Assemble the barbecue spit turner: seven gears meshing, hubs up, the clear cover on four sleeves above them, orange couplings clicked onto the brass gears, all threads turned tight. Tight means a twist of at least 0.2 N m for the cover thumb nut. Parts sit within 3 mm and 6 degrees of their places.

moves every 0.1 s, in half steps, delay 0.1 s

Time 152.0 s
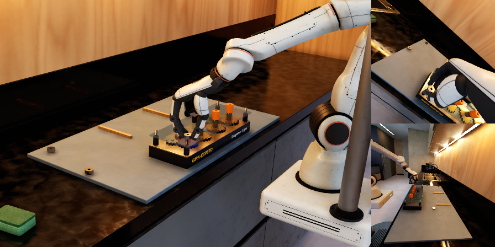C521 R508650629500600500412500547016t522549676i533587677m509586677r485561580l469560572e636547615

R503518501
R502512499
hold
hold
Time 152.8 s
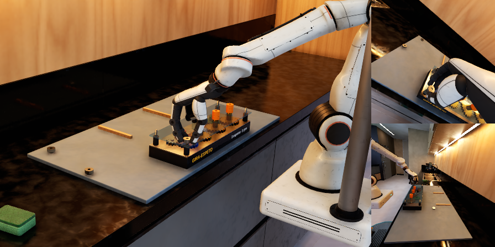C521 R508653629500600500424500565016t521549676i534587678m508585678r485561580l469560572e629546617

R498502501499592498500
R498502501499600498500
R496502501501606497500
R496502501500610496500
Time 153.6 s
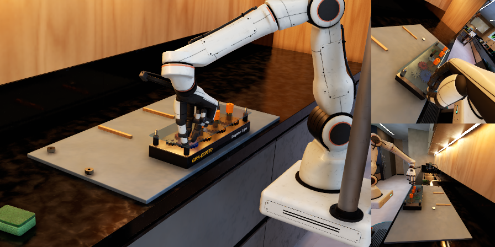C521 R507653628499600500562500578016t520548677i534586678m509585677r485561580l469560572e583549612

R500502504497614499500
R500502506497614499500
R502500506497612499500
R502500506497610499500
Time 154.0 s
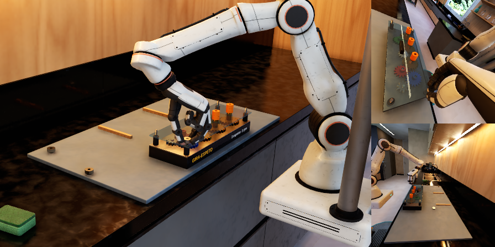C521 R507653629500600501600500505016t520548677i534586678m509585677r485561580l469560572e571555618

R504500505498600501500t502508498i499496499m500497499
R504500505496574501500t500499500i500499500m500499500
Ri500501500m500501500
R503500503499486503500t500499500i500502500m500502500
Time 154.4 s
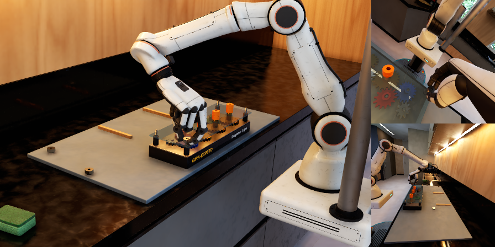C521 R507653629501600500583499444018t520547677i534586678m509586678r485561580l469560572e572555624

R503500501499444503500t501499500i500503500m500502500
R502498499500412500500t500498500i500503500m500502500
R502498499500394500500t501494500i500503500m500504500r500499502l501498504
R501498497502386499500t501495500m500505500r500497509l500498504
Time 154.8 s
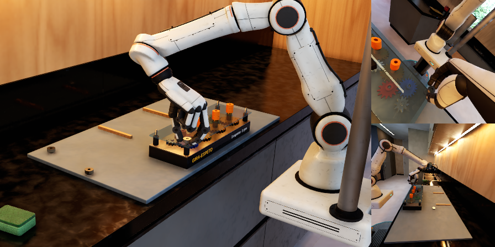C521 R507653629500600499599500488023t520545677i534589678m509588678r485561580l469560572e572555618

R503498497502388499500t501497500i500502500r501499507l500497508
R503498497502388499500m500501500r501499504l500499505
R504498499503388501500r500500503l501500505
R504496499503390501500l501500502
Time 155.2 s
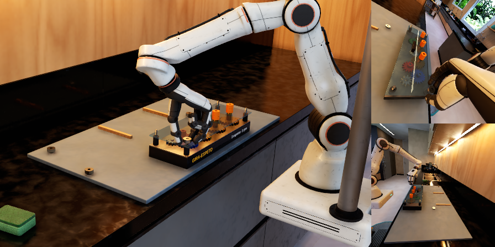C521 R507653629500600499575500566030t521541677i534592678m509593678r486559587l469557580e583549612

R504496499503388501500r500500503l501500502
R504496500503388501500r500500503l501500502
R504496500501388502500r500500503
R504496500499390503500r500500503l500499502
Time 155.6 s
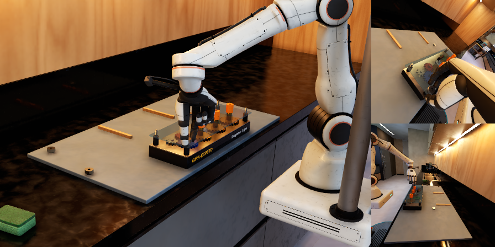C521 R507653629501600500501500600030t521541677i534592678m509592678r486558591l470557583e607545615

R506498500499396503500t500506500i500495500m500495500r500499502l500499502
R506498500500404504500
R504498500500414504500r500499501
R504498500499428503500t500501500i499500500m501500500l501500500
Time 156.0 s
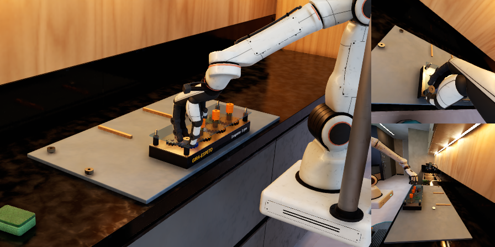C521 R508653629502600500432501573021t521546677i534587678m509588678r486557593l469556585e628546617

R503496501499452503500t500505498i499497499m500498499r500500499l501500499
R501498502500496504500t501512496i499494498m500495498r500500496l501500496
R501498502499538503500t501517495i499491497m499492497
R500498500499566503500r500500496l501501496
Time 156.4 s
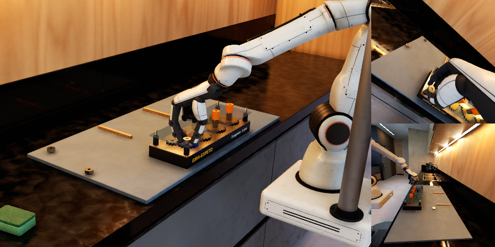C521 R508653629501600500418501557017t521548676i534587678m509587677r486557591l470556582e631546617

R498498501501580502500r500500496l501501496
R498498501502592499500t502514496i498492498r500500496
R496498501501600497500r500501496l500501497
R497498503499608498500r500501496l500501497
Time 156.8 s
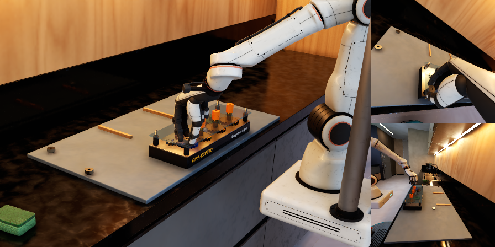C521 R508653628499600500466500594016t521549676i534587678m508585677r486557586l470557578e613544616

R497498503499612498500
R499498503499612496500t503516495r499501496l500501497
R500498504499614496500
R500498504499614498500
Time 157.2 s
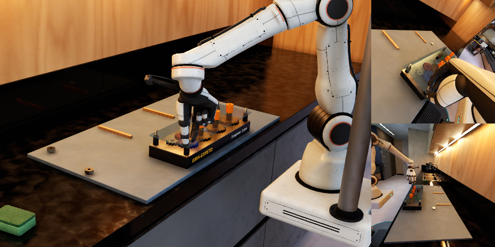C521 R507653628499600500547500588016t521548676i534586678m508585677r486558582l470558574e588548612

R500498504499610498500r500502498l500501498
R502498506497612499500
R502498506497612499500
R502496506497614499500r499502499
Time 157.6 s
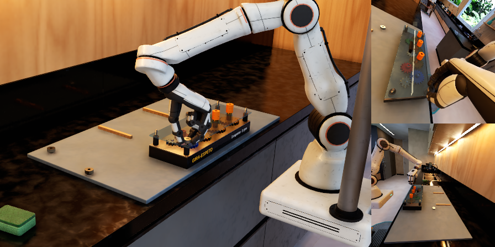C521 R507653629499600501597500524016t521548676i534586678m508585677r486560580l469559572e572554616

R504496505496610501500t503515495
R504496505496596501500t501507498i499496499m500498499r500501500
R505496502496572501500t500499500i499500500m500499500r501499500
R503496501498544501500i500501500m500501500
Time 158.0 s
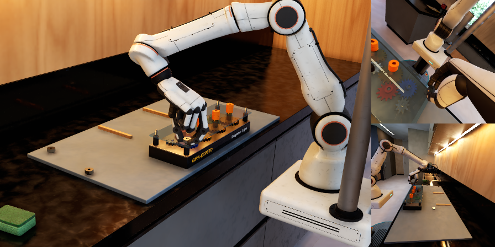C521 R507654629501600501587500451017t520548676i534586678m508586677r486561579l469560572e571555624

R503496501499518503500t501498500i500502500m500501500r500499500
Rt501498500i500503500m500502500
Rt501497500i500504500m500503500
R503498501498500501500i500503500
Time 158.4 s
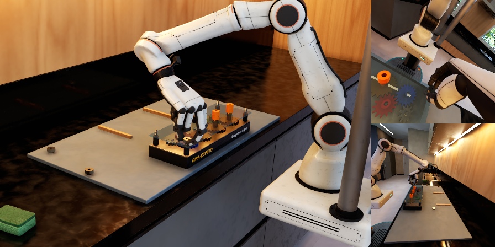C521 R507653629500600501580500440022t520545676i533589678m508588677r486560580l469559572e573554624

Rt500497500r500499502l500499502
R503498501500486500500t500498500
R502498499500466500500m501501500r500498509l500499506
R501498497500438500500t501499500r500499507l502496506
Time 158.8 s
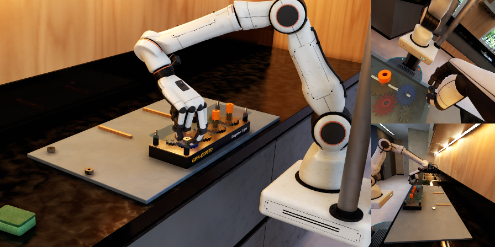C521 R507653630500600500584500446027t521542676i533591678m508590677r486559582l469558574e572555623

R502500499500408500500l501498508
R503500497500392500500r499500503
R503498497502388499500r499500503l500501504
R504496499502388499500l501500502
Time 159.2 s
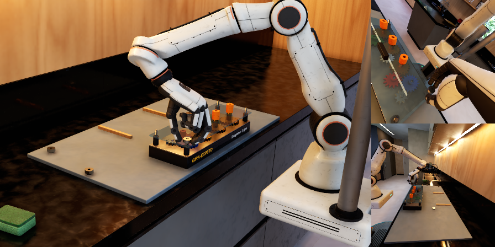C521 R507653629499600499599501512028t521542676i533591678m509591677r486558589l469556582e573554616

R504498499502388499500r500500503
R504498499503390501500r500500503l501499501
R504498499503386501500
R504496499503386501500
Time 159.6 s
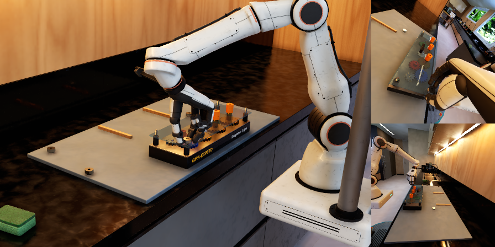C521 R507653629500600499558501581028t521542676i533591678m509591677r486558593l470556584e589548612

R504496499503388501500r500500501
R504498500501390502500m500501500
R504498500501392502500
R506498500501398504500t500504500i500495500m500496500
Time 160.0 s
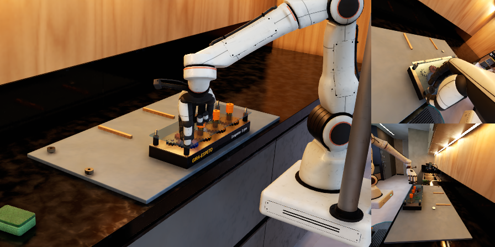C521 R507653629502600500478501598029t521542676i533591678m509592677r486557594l470555585e614544616

R504498500500406504500i501500500
R504498500499414503500i500501500
R504498500499430503500t500503500m500496500
R503496503500456504500
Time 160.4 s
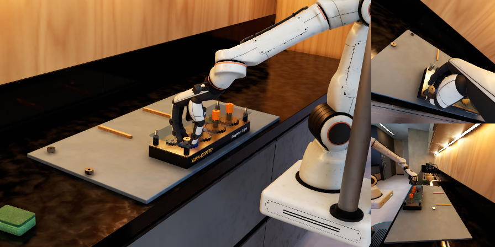C521 R508653629502600501421501562023t522545676i534591678m509588678r486557594l470555585e631546616

R501498502500500504500t500502499i500497499m500499499r500500499
R500498500499540503500t501508498i499494499m500497498r500500496l500501497
R500498500498568501500t501515496i499491498m499494497l501500496
R498498501500582500500t501513496m499493497r500500496l501501496
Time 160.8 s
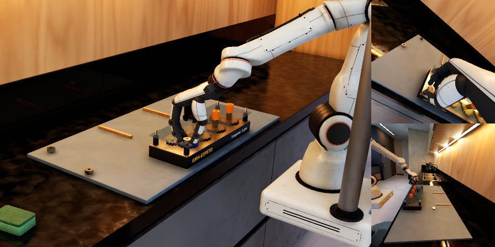C521 R508653629500600500426500567018t522548676i533588677m509587677r486557592l470556583e628546617

R498500501502594499500t501513496i499493498m499492497r500500496l501501496
R496500501502602499500t501514496i499493498r500500496
R496498501499606498500m500494498r500501496l500501497
R496498501499612498500r500501496l500501497
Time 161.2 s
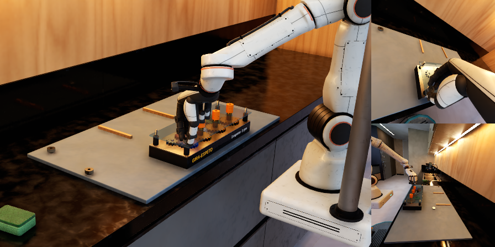C521 R508653628499600500488500599016t521548676i533586677m508585677r486557587l470557578e606545614

R497500503499612496500
R497500503499614496500t503515496r500501496l500501497
R500498504499612498500
R500498504499612498500r499501497l500501497
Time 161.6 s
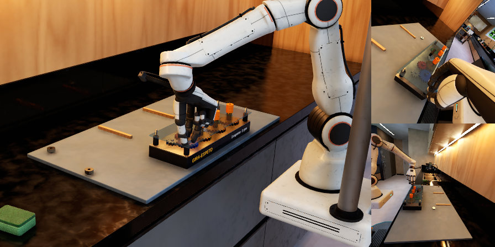C521 R507653628499600500566500575016t520548676i533586677m508585677r486559582l469558575e582550612

R500500506499612498500
R502500506497612499500r499502498
R502498506498612501500
R502498506498612501500t503513496
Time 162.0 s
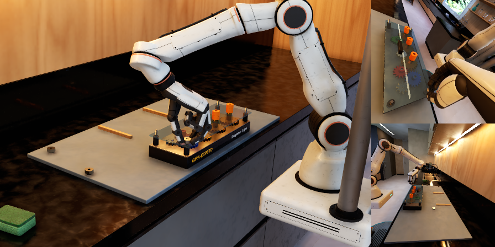C521 R507653629500600501600500502016t520549676i533586677m508585677r485560580l469559572e571555619

R504498505498596501500t502506498i500498499m500497499r500499500
R504498505498568501500t500499500i500501500m500501500
R503498503498524501500t500499500
R503498503496478501500t500498500i500502500m500502500
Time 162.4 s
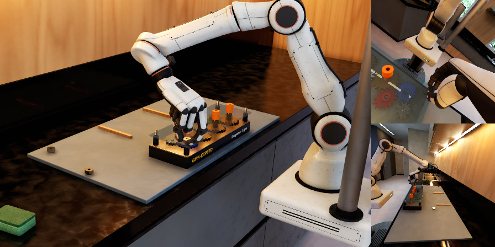C521 R507653629501600501583500444018t520547676i534587677m508586677r486559580l469559572e572555624

R503498501499438503500t500498500i500502500m500502500
R502498499501408502500t500497500i500503500m500503500
R501498497500392500500i500501500
R503498497502388499500i500499500
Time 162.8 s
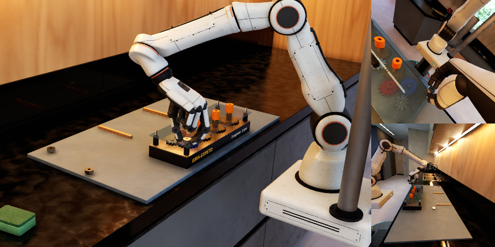C521 R507653629499600499600501492024t520544676i534590677m508589677r486559580l469559572e572554618

R504498499504386499500t501498500i500500501m500501500r500499505l501498505
R504498499504390499500r501499505l500498505
R504498499502388499500i500502500m501501500r501498510l500497505
R504498499503390501500i500501500l500499506
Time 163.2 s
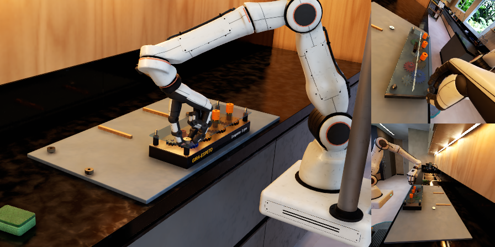C521 R507653629500600499572500570027t520542676i534590678m508591677r486558585l469557577e584549612

R504498499503388501500t501499500i500501500r499499506l501499506
R504496499501390502500r499500503l501500505
R504496500501392502500r499500503
R506498500501394502500l501500502
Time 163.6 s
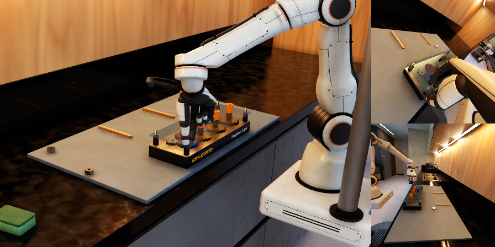C521 R507653629501600500496500600029t521541676i534591678m509591677r486557592l469556583e608545615

R506498500499398503500t500504500i500495500m500496500
R504498500499408503500
R504498500500418504500i500495500m500496500
R504498500500432504500t500503500i500497500m500497500
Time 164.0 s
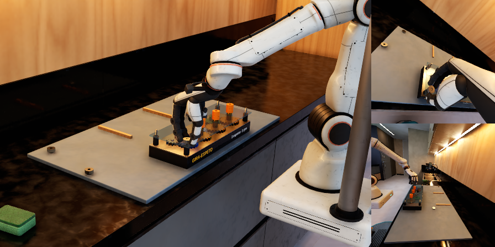C521 R508653629502600501430501571022t521545676i534588678m509588678r486557594l470556585e629546617

R503498501499452503500i500499500m500500501
R501498502497478503500t500499500i500498499m500499500
Rt500505498i499495498m499497498r500501498l500500498
R503498501499500503500t501512497i499492498m499493497r500500496l501500496
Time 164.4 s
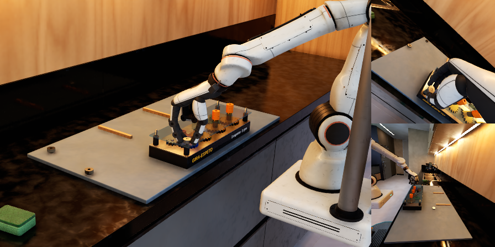C521 R508653629501600500412501548020t521545676i534587678m509587678r486557594l470556585e634547615

Rt501514496i498492498r500500496
R503498501500508500500t501511497r500500496l501501496
R502498499500528500500t501512497i498491498m500493498r500500496l501501496
R500498500500550500500i499490497r500501496
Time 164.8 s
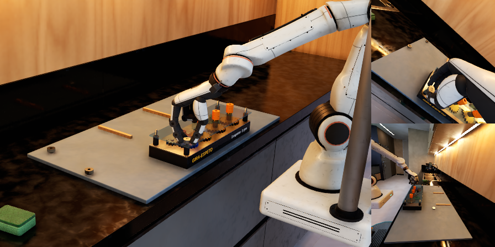C521 R508653629501600500415500552016t521548675i534586678m508586677r486557589l470556580e633547616

R500498500500570500500t502513496m500492497r500501496l500501497
R500498500500582500500t502513496r500501496l500501497
R500498500501592497500t502512496i498492497m500493497r500501496l500501497
R498498501501602497500t502511497r500501496l500501497
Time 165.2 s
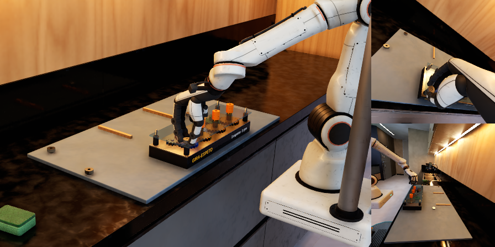C521 R508653629499600500453500588016t521548676i535585678m509585678r486558584l469558576e618545617

R498500501501608497500m500495498
R498498501499612498500t502513497r500502498l500501498
R499498503499612496500t502513496
R499498503499610496500
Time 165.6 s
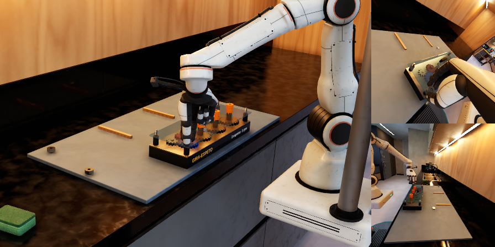C521 R507653629499600500533500595016t521547676i534584678m509585678r486559580l469559573e592547612

R499498503499610498500i498493498r499502499
R500498504497610499500
R500498504497612499500
R501498504497614499500
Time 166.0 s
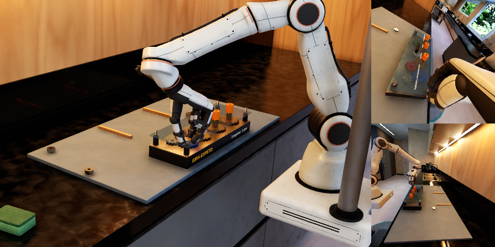C521 R507653629500600501591500541016t521547676i534585678m509585678r486561580l469559572e574553615

R501498504498614501500
R501498504498610501500t502510497i499493498
R501496504496592501500t501504499i500497499m500498499
R503496503496564501500t500499500i500501500m500501500
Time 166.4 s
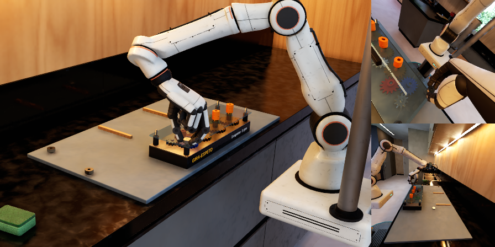C521 R507653629501600502592500461016t521548676i534585678m509586678r486561580l469559572e571555623

R503496503497520503500t500499500m500501500
R503498501497474503500t500498500i499502500m500502500
R502498499498434501500t501498500i500502500m500502500
R500498500500404500500t500496500i500504500m500504500
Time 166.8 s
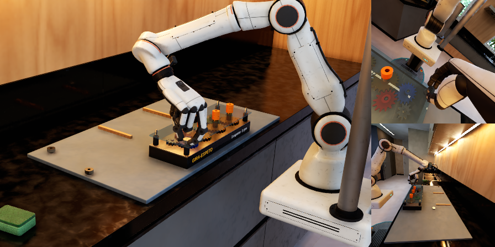C521 R507653629500600500590500457021t521545676i533587678m509588678r486561580l469559572e571555622

R501498497500390500500t500497500m500503500
R503500497502388499500t500499500
R504498499502386499500i500502500m500501500r500497504l501498505
R502498499502388499500t501500501r501496506l500498504
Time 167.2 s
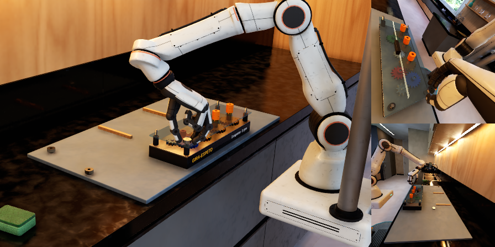C521 R507653629500600499593500536027t521542676i534590678m509591678r486561580l469559572e577552614

R504498499503386501500t501499501r501499507l500497508
R504498499503388501500r501499504
R504496499503388501500r500500503l501500505
R504498499501390502500r499500503l501500502
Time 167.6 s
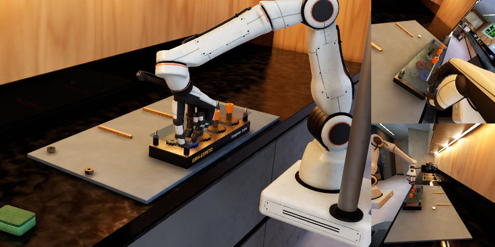C521 R507653629501600499535500594029t521542677i534592678m509592678r487558587l469556580e596546613

R506498500501390502500r499500503l501500502
R506498500501392502500t500502500i500498500m500499500r499499505l501499503
R504498500501400502500t500506500i500494500m500495500
R504498500499408503500
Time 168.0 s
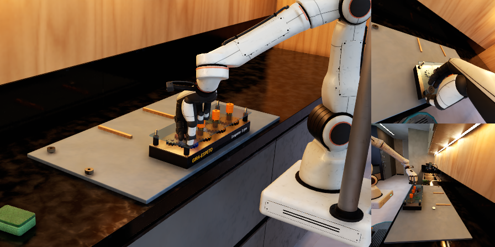C521 R507653629502600500456501590027t522542677i534591678m509591678r486557592l470555584e621545617

R504498500499418503500t500505500i500495500m500495500r500500501
R505498502500434504500t500504499i500497499m500498499
R503498501500466504500t500510497i499494498m500496498r500501497l501501497
R503498501499510503500t501513495i498493497m500495497r500500496l501501496
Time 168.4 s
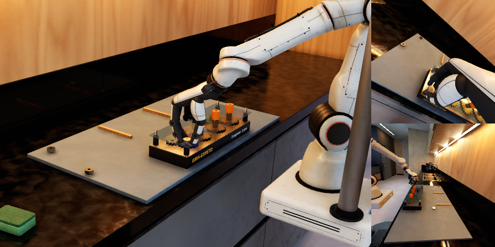C521 R508653629501600501415501553018t522547677i534587679m509587678r486557593l470555585e633547616

R500498500498546501500t500509497i499494498m500496498r500500496
R498498501501570502500t501507498r500500496l501501496
R498498501501582502500t501511497i499492498m499495498r500501496
R498498501500594500500t502514496i498492498m499494498r500501496l501501497
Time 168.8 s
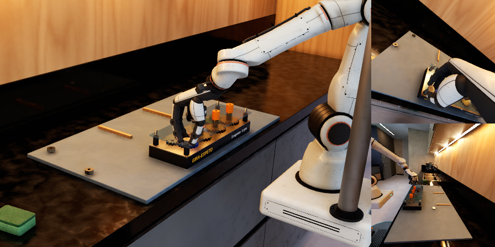C521 R508653629500600500440500580017t521548676i534586678m509586677r486557588l470557580e623545617

R496498501499604498500t502516495i498492497r500501496l500501497
R496498501500608496500t502517495i498491497m500494498r500501496l500501497
R499498503500608496500m500495498r500501496l500501497
R499498503499612498500t503516495r500501497l500501497
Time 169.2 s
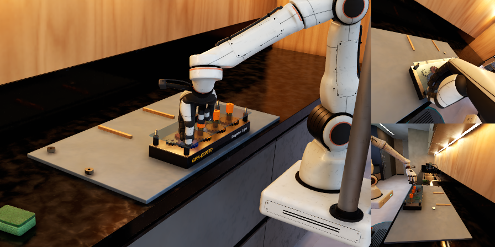C521 R507653628499600500513500599016t521548676i534585678m508585677r486558583l470558576e598546613

R499498503499612498500
R500498504497612497500t503515496i498492498r499502498l500501498
R500498504497612499500t503514496m500496499
R500498506497612499500
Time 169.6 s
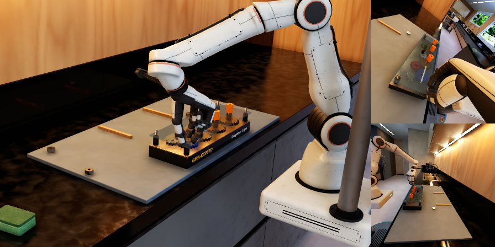C521 R507653629499600501583500556016t521548676i534585678m508585677r486560580l469559573e577552614

R502498506497610499500t503513497i499493498m501497499r500501499
R502498506497614499500t503511497i499494498
R504496505496608501500t502509498i499496499m500498499
R504496505496588501500t501504499i499498500m499499500
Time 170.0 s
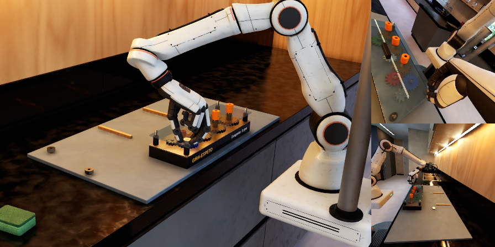C521 R507653629501600501597500476016t521548677i534585678m509586678r486561579l469560572e571555621

R503496503496562501500t500500499i500501500m499500500r500499500
R503496501497534503500t501499500i500501500m500501500
R503498501499512503500t501498500i500502500m500502500
R503498501t501498500i500502500m500502500
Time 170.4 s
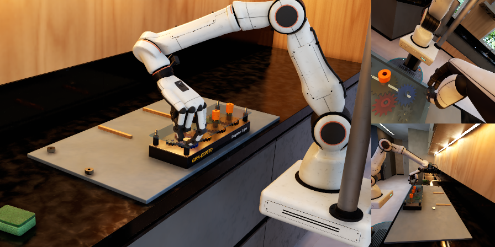C521 R507653629501600501580500440020t520546676i534587679m508587678r486560580l469560572e572555624

Rt500496500i500505500m500505500r500500502l500499501
Rt500496500r500497504l501498505
Rm501503500r500498508l500498504
R503498501498488501500t501499500r500499506l501498507
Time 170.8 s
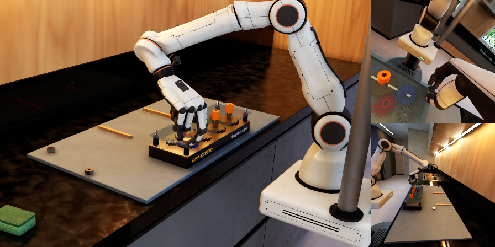C521 R507653629500600500580500440029t521542677i534592679m508592678r486558583l469558575e572555624

R503498501498468501500r500500504
R502498499500440500500i500500499r500500503l500500504
R501500497503412501500r500500503l500500502
R501500497502396499500r500500503l500500502
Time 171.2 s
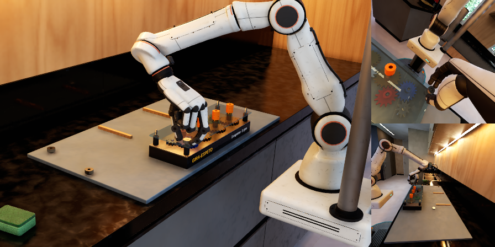C521 R507653630500600499595500470029t521541676i534592678m509592678r486557589l469557581e571555620

R503498497502390499500r500500503l501500502
R504498499502390499500r500500503l501500502
R504498499502388499500r500500503
R502498499502388499500l501499501
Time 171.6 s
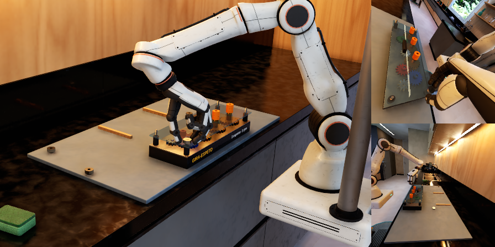C521 R507653629500600499587501549029t521541676i534592678m509592678r486557593l470556583e579551613

R504496499503388501500
R504496499503390501500l500499501
R504496500503390501500
R504498500501390502500
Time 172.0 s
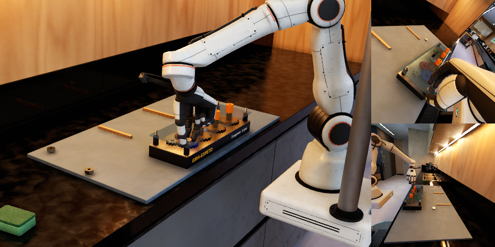C521 R507653629501600499521500598029t521541676i534592678m509592678r486557594l470555585e600545613

R506498500501392502500
R506498500499396503500t500505500i500496500m500495500
R504498500500404504500
R504498500500412504500m500495500
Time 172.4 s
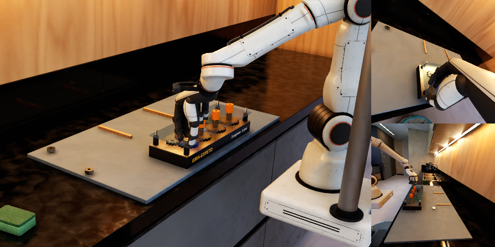C521 R508653629502600500445501584025t521543677i534590678m509590678r486557594l470555585e624545617

R504496500499428503500t500503500i500496500m500497500
R503496501499452503500t500502499i499500500m500498499
R501498502500494504500t501508498i499496499m500496498r500500496l501501497
R500498500500536504500t501514496i498494498m500493497l501501496
